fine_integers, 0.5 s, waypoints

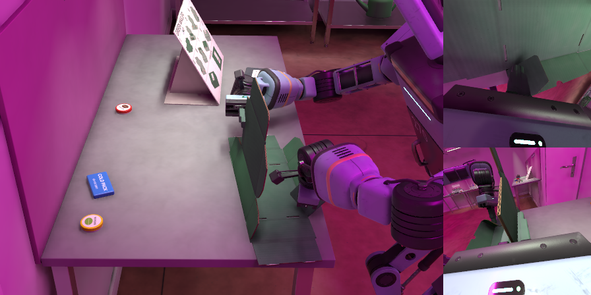R 560 -146 150, 8 100 0, 100 -8 2, 5. L 437 74 44, -2 -41 -91, -23 -89 40, 0. Base. Camera 742 1122 888, -8 -84 -54, -100 8 2
55981,-14644,15008,-12635,-11796,-12835,478,43720,7443,4392,27014,-3167,375,0,0,0,0

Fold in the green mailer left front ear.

55970,-14601,14410,-12819,-11619,-12639,0,45445,9717,4712,26784,-1618,120,44,0,1,0
